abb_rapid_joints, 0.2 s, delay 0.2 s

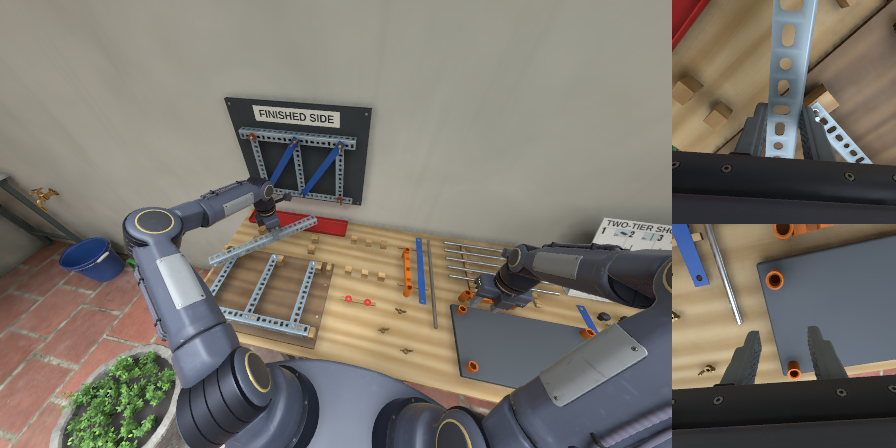R joints 4 23 -19 110 -17 41 -3, 401 -348 960, 0 0 -100, -10 -99 0, 44. L joints 42 57 49 72 -63 73 -33, 563 367 928, 1 0 -100, -74 -67 0, 30. Torso joints 580. Base. Camera 52 17 1593, 67 14 -73, 20 -98 0
T_ROB_R: MoveAbsJ [4.3,23.5,-18.7,110.1,-17.1,41.3,-3.0], vmax, fine, tool0;
T_ROB_R: g_MoveTo 44.2;
T_ROB_L: MoveAbsJ [42.3,56.6,49.4,72.1,-63.3,73.1,-33.0], vmax, fine, tool0;
T_ROB_L: g_MoveTo 29.6;
Set_torso [579.5];
Set_base [0.0,0.0,0.0];

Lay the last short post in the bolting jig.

T_ROB_L: MoveAbsJ [43.0,53.5,46.1,75.3,-60.1,70.1,-0.2], vmax, fine, tool0;
T_ROB_L: g_MoveTo 0.0;
